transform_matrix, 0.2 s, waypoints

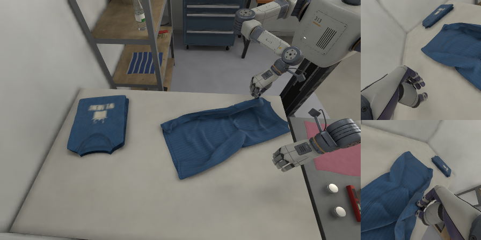R 518 65 945, 0 0 -100, 98 -18 0, 1, tips 16 37 124, 22 53 126, 6 53 126, -12 47 122, -27 49 110. L 673 368 962, 0 1 -100, -95 31 0, 16, tips 15 -31 125, 21 -62 125, 4 -62 125, -12 -63 122, -28 -65 109. Base. Camera 1121 407 1641, -24 -48 -84, -88 48 -2
right matrix: 0.184 0.983 -0.002 0.518 0.983 -0.184 -0.004 0.065 -0.004 -0.001 -1.000 0.945; gripper: 0.001; thumb: 0.016 0.037 0.124; index: 0.022 0.053 0.126; middle: 0.006 0.053 0.126; ring: -0.012 0.047 0.122; little: -0.027 0.049 0.110
left matrix: -0.307 -0.952 0.001 0.673 -0.952 0.307 0.009 0.368 -0.009 0.001 -1.000 0.962; gripper: 0.016; thumb: 0.015 -0.031 0.125; index: 0.021 -0.062 0.125; middle: 0.004 -0.062 0.125; ring: -0.012 -0.063 0.122; little: -0.028 -0.065 0.109
base: 0.000 0.000 0.000

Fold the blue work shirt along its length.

right matrix: 0.185 0.983 -0.006 0.516 0.983 -0.185 0.003 0.082 0.002 -0.006 -1.000 0.925; gripper: 0.000; thumb: 0.021 0.076 0.102; index: 0.018 0.028 0.114; middle: 0.005 0.040 0.119
left matrix: -0.307 -0.952 0.002 0.673 -0.952 0.307 0.008 0.367 -0.008 0.000 -1.000 0.962; thumb: 0.015 -0.032 0.124
